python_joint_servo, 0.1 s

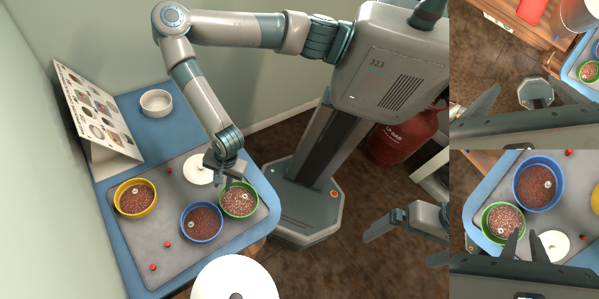R joints 107 61 -133 123 82 -63 61, 469 -361 99, -1 0 -100, 0 -100 0, 28. L joints 102 29 -90 106 -78 93 -102, 560 99 319, 0 0 -100, 0 -100 0, 128. Torso joints 759. Base. Camera 869 -239 902, -55 -18 -81, -38 92 6
right.servo_j([1.868, 1.064, -2.314, 2.146, 1.429, -1.099, 1.058])
right.gripper.move(0.028)
left.servo_j([1.781, 0.511, -1.565, 1.858, -1.367, 1.623, -1.789])
left.gripper.move(0.128)
torso.move(0.759)
base.move(0.000, 0.000, 0.000)

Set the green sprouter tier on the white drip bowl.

right.servo_j([1.791, 1.081, -2.277, 2.136, 1.374, -1.091, 1.064])
left.servo_j([1.777, 0.512, -1.559, 1.858, -1.369, 1.627, -1.788])
